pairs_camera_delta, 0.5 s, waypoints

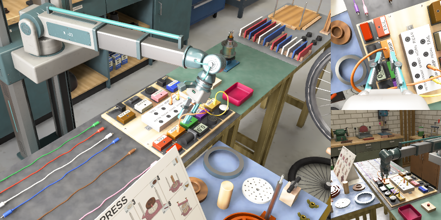R 71 28 1340, -43 83 36, -55 -56 62, 20. Camera 960, 5 -77 -63

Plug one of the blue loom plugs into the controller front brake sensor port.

position x=+33 y=-95 z=-52 rotation rx=+10.8 ry=+6.9 rz=-10.9
